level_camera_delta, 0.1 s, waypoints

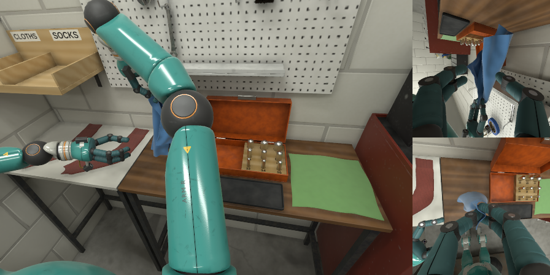R -176 276 580, 22 94 27, 97 -17 -19, 0, tips 0 -5 146, 12 3 147, -12 3 146. L -298 421 531, 93 21 31, -32 0 95, 50, tips 0 34 146, 12 -33 147, -12 -33 147. Base. Camera 596, -4 61 79, 100 7 0

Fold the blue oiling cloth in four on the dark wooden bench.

R500500500500499500501t500522488i500484491m500486493 L505498498500500500497t500496500i500502499m500503500 B500500500
